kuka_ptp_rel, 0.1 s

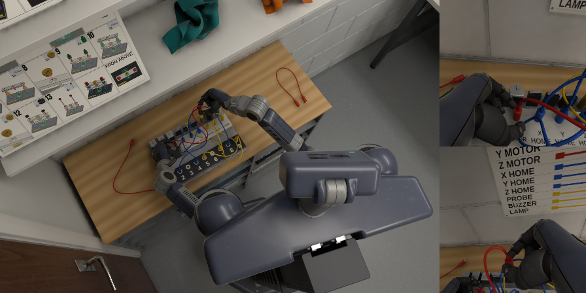R joints -20 30 -17 95 14 -67 56, 500 151 259, -2 72 -70, 100 3 0, 2, tips 16 35 124, 16 58 125, 7 45 63, -10 43 56, -22 42 51. L joints 20 -6 12 95 45 -51 -2, 470 284 55, 37 -56 -74, -85 -53 -3, 13, tips 16 -27 124, 15 -66 125, 7 -43 74, -10 -40 66, -22 -39 59. Torso joints 639. Base. Camera -40 253 1444, 31 -10 -95, -29 -96 1

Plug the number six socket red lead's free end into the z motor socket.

R: PTP_REL {A1 -1.70, A2 -2.51, A3 -0.67, A4 3.05, A5 -4.88, A6 -1.11, A7 4.11}
R: GRIP(0.3)
L: PTP_REL {A1 0.83, A2 0.69, A3 1.32, A4 0.85, A5 0.85, A6 -3.38, A7 -1.38}
L: GRIP(15.2)
